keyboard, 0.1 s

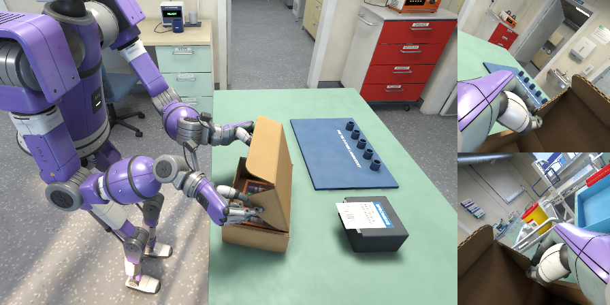R 62 480 377, 97 24 8, 9 0 -100, 0, tips 16 41 124, 16 56 126, 7 45 63, -10 43 56. L 109 477 587, 82 27 -51, -53 1 -85, 0, tips 16 -39 124, 16 -55 126, 7 -45 63, -10 -43 56. Base. Camera 626, 0 65 76, 100 0 0

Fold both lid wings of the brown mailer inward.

R> a5 f8 s1 L> a4 f7 w2
